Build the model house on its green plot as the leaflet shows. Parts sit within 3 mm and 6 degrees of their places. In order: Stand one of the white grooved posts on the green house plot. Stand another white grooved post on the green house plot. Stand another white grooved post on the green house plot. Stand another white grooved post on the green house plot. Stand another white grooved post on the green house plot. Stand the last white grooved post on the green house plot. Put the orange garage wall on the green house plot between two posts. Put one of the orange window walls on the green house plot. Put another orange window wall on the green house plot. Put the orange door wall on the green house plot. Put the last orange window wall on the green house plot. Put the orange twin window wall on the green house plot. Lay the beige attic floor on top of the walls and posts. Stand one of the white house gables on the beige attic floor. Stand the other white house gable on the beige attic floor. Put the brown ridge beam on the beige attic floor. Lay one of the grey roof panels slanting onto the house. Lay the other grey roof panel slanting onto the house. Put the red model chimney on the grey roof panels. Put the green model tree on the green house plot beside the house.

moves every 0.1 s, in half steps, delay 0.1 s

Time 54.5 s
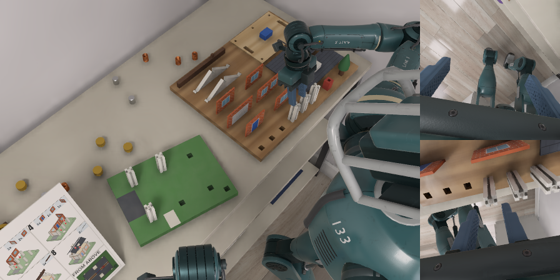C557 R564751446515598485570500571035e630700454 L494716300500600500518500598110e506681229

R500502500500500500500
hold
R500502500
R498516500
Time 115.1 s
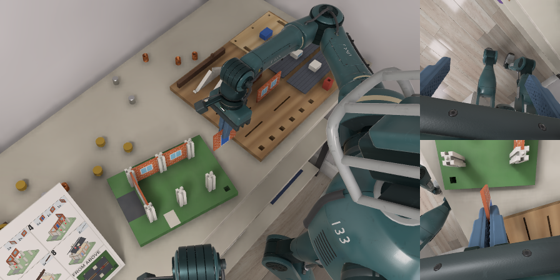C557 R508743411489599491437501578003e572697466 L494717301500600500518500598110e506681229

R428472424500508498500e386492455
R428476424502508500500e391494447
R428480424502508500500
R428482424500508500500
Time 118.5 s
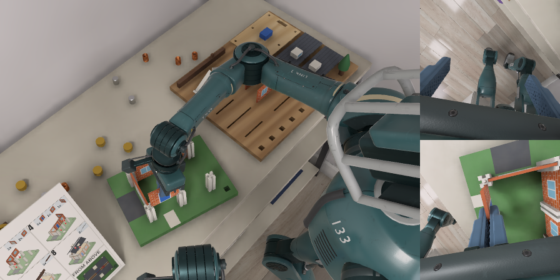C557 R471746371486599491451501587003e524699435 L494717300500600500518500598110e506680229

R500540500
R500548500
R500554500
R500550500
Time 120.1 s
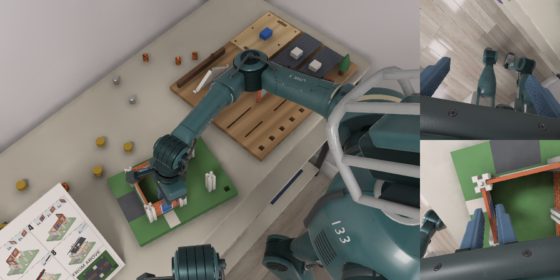C557 R472756372486599491450501587018e525704436 L494717300500600500518500598110e506680229

R533432560500494500500e541462555
R549460582500492500500
R556484598500494500500
R558496600500494500500
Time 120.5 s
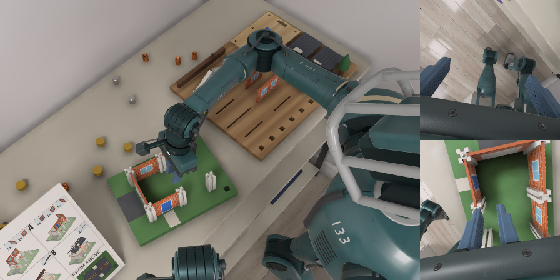C557 R479746385486599491447501585021e533699445 L494717300500600500518500598110e506681229

R558502602500492498500
R558504600500492498500
R556504600500494500500
R558506600500494500500
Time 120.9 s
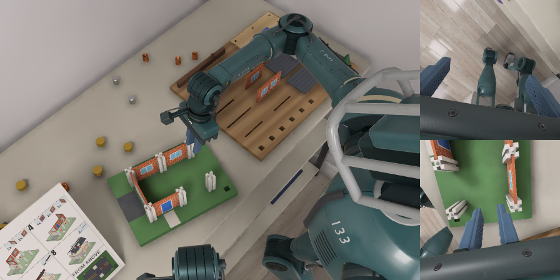C557 R491746406486599490443501582021e552698459 L494717301500600500518500598110e506681229

R558506602500492500500
R558506602500492498500
R558508600500492498500
R558510602502494500500
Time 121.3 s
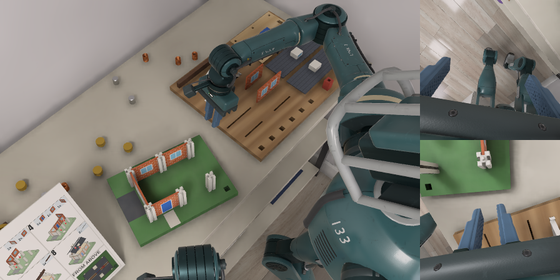C557 R505747430487598488438501578021e580696467 L494717301500600500518500598110e506681229

R558510602502494500500
R558510600500492500500
R558512600500492500500
R558512600500494500500
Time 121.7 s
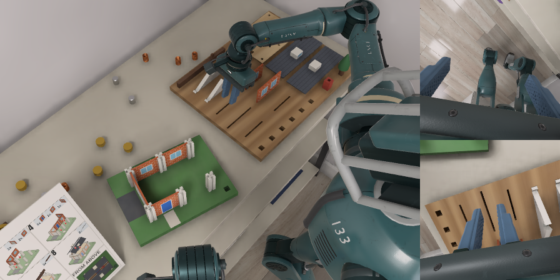C557 R517749451487598488434501575021e598693467 L494717300500600500518500598110e506681229

R560514599502494500500
R560514599502492500500e547492490
R558518598500492498500e537498491
R552520590500492500500e526502494
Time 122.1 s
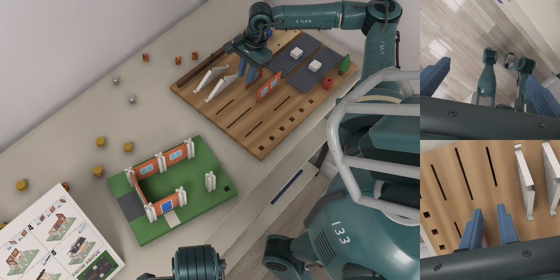C557 R529752472488598487430501572021e608691464 L494717300500600500518500598110e506681229

R540522567e516498495
R525520540502496500500
R511514517
hold
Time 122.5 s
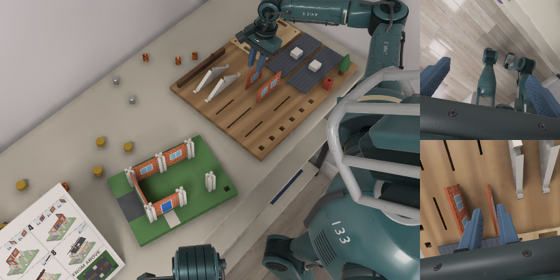C557 R535756481488598487428501570021e611691464 L494717301500600500518500598110e506681229

hold
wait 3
R498500498
hold
hold
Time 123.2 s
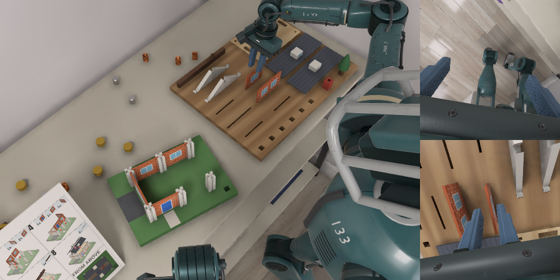C557 R535756481488598487428501570021e610691464 L494717300500600500518500598110e506681229

hold
R500512500
R500526500
R500540500
R500544500
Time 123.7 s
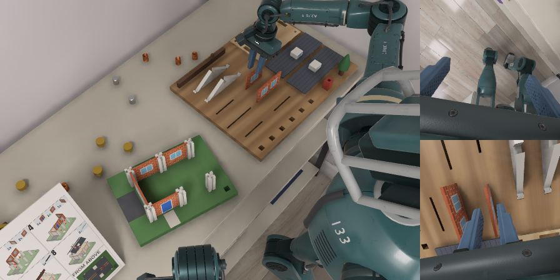C557 R534760481488598487428501570021e610691464 L494717300500600500518500598110e506681229

R500534500
R500518500
hold
hold
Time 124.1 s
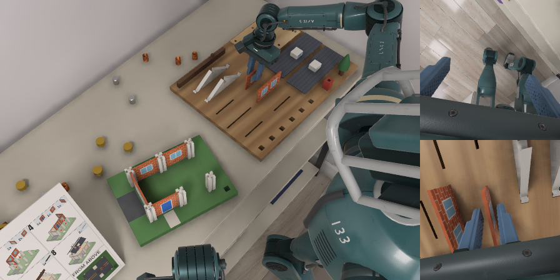C557 R534766481488598487428501570021e608691464 L494717301500600500518500598110e506681229

R500500500500502500479
hold
R500500500500500500500
hold
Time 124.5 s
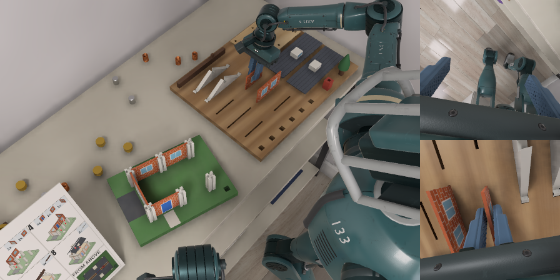C557 R534766481488598487429501570007e608691464 L494717301500600500518500598110e506681229

R500498500
R500484500
R500464500
R495436492
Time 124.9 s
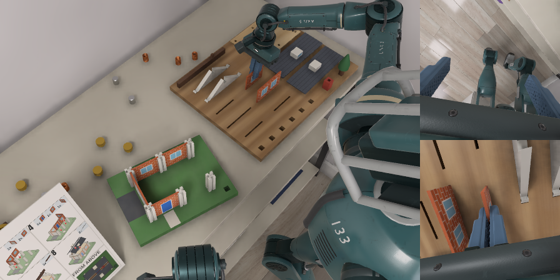C557 R534764481488598487429501570003e609691464 L494717301500600500518500598110e506681229

R490420481500502500500
R478420454500504498500
R466432429500506498500
R456450409500508498500
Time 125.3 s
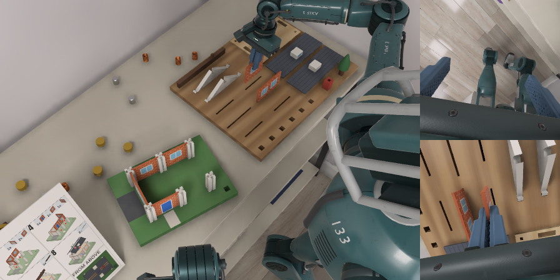C557 R532750477488598487430501571003e610690464 L494716301500600500518500598110e506681229

R454464401500508500500
R451472398500508500500
R451474398500508498500
R451478396500508498500
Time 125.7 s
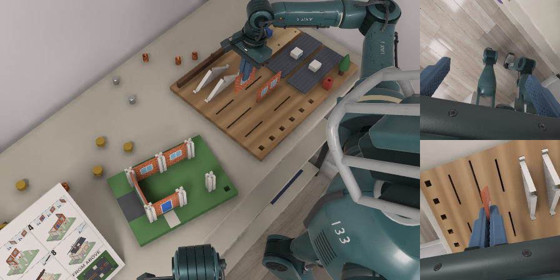C557 R523741457488599489434500575003e604691465 L494717301500600500518500598110e506681229

R451480396500508498500
R451482394500508498500
R451484394500508498500e404506500 Le500502500
R453488393502508498500
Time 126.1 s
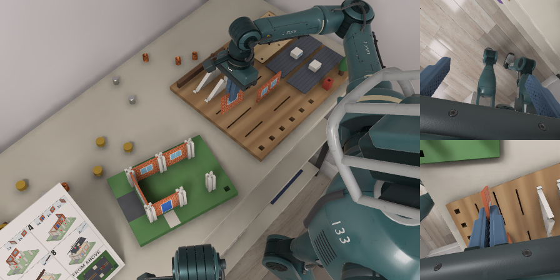C557 R513737435490599491438501578003e588694467 L494716301500600500518500598110e506681229

R453490395502508498500
R453494393500510498500
R451496394500510500500
R451498394500508500500
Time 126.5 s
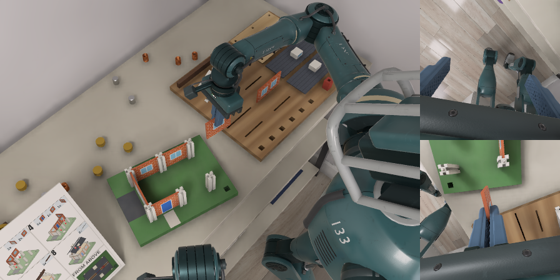C557 R504735413491599493443501582003e565695464 L494716301500600500518500598110e506681229

R453502395500508498500e393496447
R456512399500508498500
R458522407500508500500
R473532436
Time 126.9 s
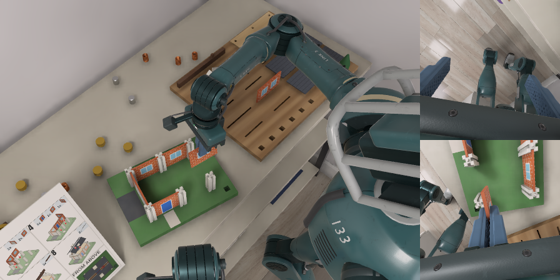C557 R493736389492599494449501586003e538696450 L494717300500600500518500598110e506680229

R485532467500502500500
R495522490
hold
hold
